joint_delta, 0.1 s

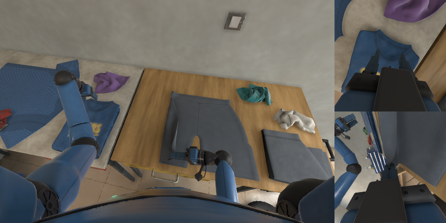R joints 6 -25 113 68 -84 0, 313 -32 872, 17 91 -37, -7 -37 -93, 4. L joints 24 31 81 6 -94 -17, 627 439 926, 31 3 -95, 11 -99 1, 55. Torso joints 687. Base. Head 0 57. Camera 100 0 1599, 54 0 -84, 0 -100 0

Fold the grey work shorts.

R493500499501507501496 L499500501499499501500 B500499499 E500500
